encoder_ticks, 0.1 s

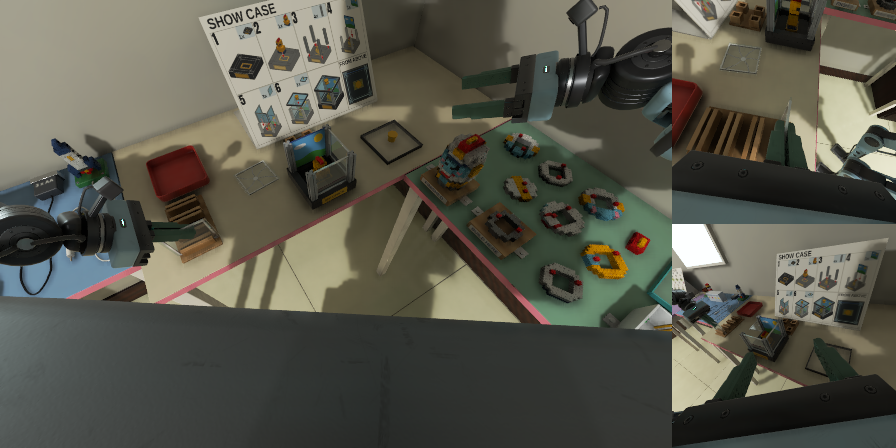R joints 111 58 -86 91 -39 41 -63, 608 -199 251, 33 85 -41, 93 -36 0, 80. L joints 115 90 -117 126 -85 24 -35, 409 314 74, 43 -56 -71, -82 -57 -5, 2. Torso joints 398. Base. Head 3 60. Camera 184 4 525, 50 3 -87, 5 -100 0
3305,2708,1069,3085,1601,2517,1331,80,3355,3077,711,3481,1082,2318,1646,2,398,0,0,2048,2082,2732

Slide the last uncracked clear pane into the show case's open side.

3305,2709,1069,3085,1601,2517,1331,80,3371,3093,740,3501,1089,2359,1663,0,398,0,0,2048,2083,2731
